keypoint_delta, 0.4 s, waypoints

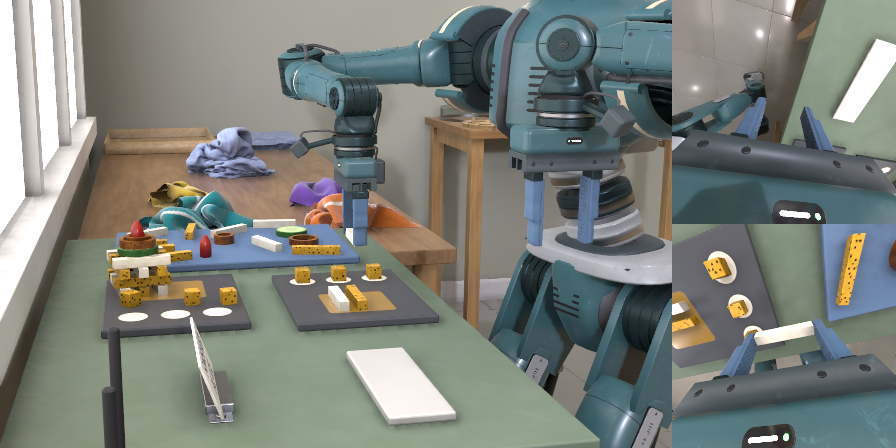R 29 311 1440, 1 100 0, -17 0 99, 77. L 252 224 1034, 0 100 0, -98 0 -21, 50. Base. Camera 382, 0 20 98, 100 0 0

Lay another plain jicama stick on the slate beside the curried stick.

R517504358504499503501500494 L500500500500500500500500500 B500500500
